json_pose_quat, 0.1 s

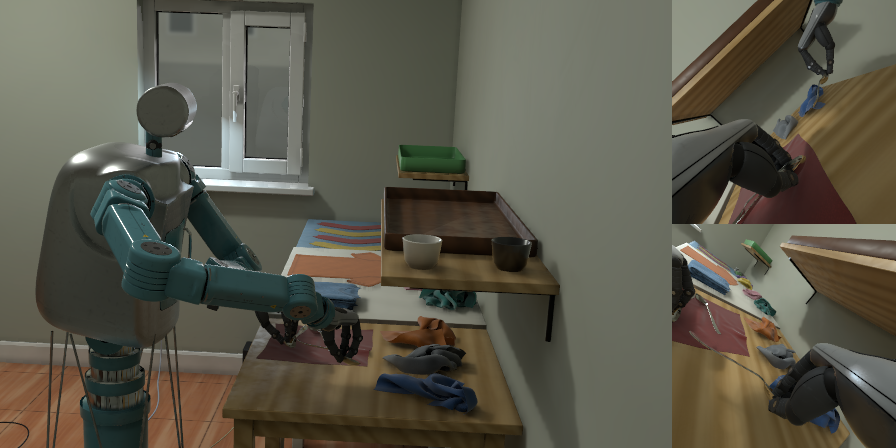R 580 -299 92, 14 24 -96, 68 68 27, 0, tips 15 35 124, 20 48 124, 4 49 124. L 435 -89 46, 41 -4 -91, -91 8 -41, 0, tips 15 -39 124, 21 -52 125, 4 -54 124. Base. Camera 613 -1930 710, -4 98 -21, 100 4 4
{"right": {"position": [0.580, -0.299, 0.092], "rotation": [0.019, 0.375, 0.916, 0.141], "gripper": 0.000, "thumb": [0.015, 0.035, 0.124], "index": [0.020, 0.048, 0.124], "middle": [0.004, 0.049, 0.124]}, "left": {"position": [0.435, -0.089, 0.046], "rotation": [0.142, -0.659, 0.722, -0.158], "gripper": 0.000, "thumb": [0.015, -0.039, 0.124], "index": [0.021, -0.052, 0.125], "middle": [0.004, -0.054, 0.124]}, "base": [0.000, 0.000, 0.000]}

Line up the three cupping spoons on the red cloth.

{"right": {"position": [0.572, -0.300, 0.093], "rotation": [0.022, 0.399, 0.906, 0.140], "thumb": [0.015, 0.046, 0.121], "index": [0.020, 0.041, 0.121], "middle": [0.005, 0.045, 0.122]}, "left": {"position": [0.438, -0.078, 0.042], "rotation": [0.151, -0.676, 0.702, -0.166], "thumb": [0.017, -0.048, 0.121], "index": [0.021, -0.046, 0.123], "middle": [0.005, -0.052, 0.123]}}
